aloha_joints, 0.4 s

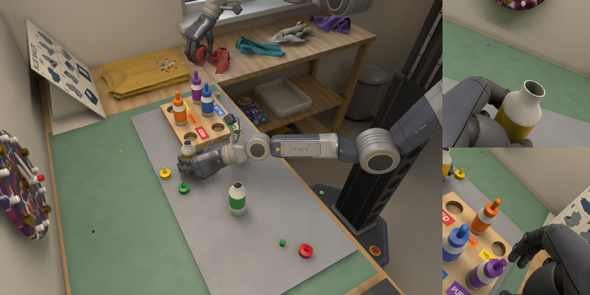R joints 95 77 -81 93 88 -63 -16, 444 -465 209, 2 1 -100, 98 18 2, 37, tips 16 20 124, 24 73 125, 6 73 125, -10 40 65, -22 39 59. L joints -32 36 -6 45 -23 -16 100, 629 -187 55, 30 -81 -50, -94 -35 0, 23, tips 15 -25 124, 24 -61 125, 7 -66 125, -10 -40 65, -21 -39 59. Torso joints 631. Base. Camera 804 423 731, -31 -63 -71, -89 45 -1
[-0.555, 0.623, -0.109, 0.785, -0.403, -0.271, 1.740, 0.24, 0.015, -0.025, 0.124, 0.024, -0.061, 0.125, 0.007, -0.066, 0.125, -0.010, -0.040, 0.065, -0.021, -0.039, 0.059, 1.661, 1.341, -1.406, 1.626, 1.530, -1.101, -0.284, 0.39, 0.016, 0.020, 0.124, 0.024, 0.073, 0.125, 0.006, 0.073, 0.125, -0.010, 0.040, 0.065, -0.022, 0.039, 0.059, 0.631, 0.000, 0.000, 0.000]

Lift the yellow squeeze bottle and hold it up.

[-0.553, 0.623, -0.111, 0.787, -0.398, -0.273, 1.737, 0.05, 0.015, -0.035, 0.122, 0.022, -0.055, 0.124, 0.006, -0.058, 0.123, -0.010, -0.041, 0.060, -0.020, -0.040, 0.056, 1.586, 1.286, -1.363, 1.333, 1.842, -1.433, -1.166, 0.39, 0.015, 0.020, 0.124, 0.024, 0.073, 0.125, 0.006, 0.073, 0.125, -0.010, 0.040, 0.066, -0.021, 0.039, 0.060, 0.629, 0.000, 0.000, 0.000]
